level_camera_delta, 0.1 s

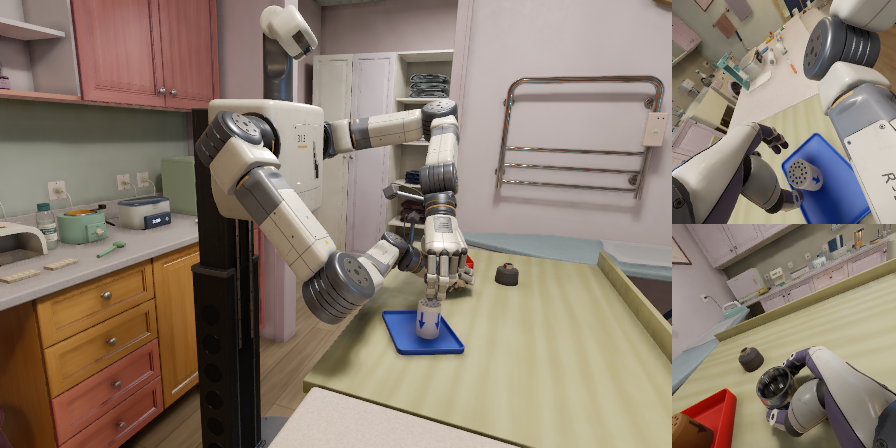R 335 367 981, 56 50 66, 76 0 -65, 48, tips 15 15 124, 24 78 125, 7 78 125, -10 42 56, -22 42 51. L 197 290 715, 0 100 0, 8 0 100, 62, tips 16 -9 124, 23 -85 126, 6 -85 125, -10 -40 66, -21 -39 59. Base. Camera 1281, 1 23 97, 100 -3 0

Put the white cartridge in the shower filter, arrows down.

R500502500500500500485t503546483i498473493m498477493r500499500l501499500 L501502500500500500500t500500500i500500500r500500500l500500499 B500500500
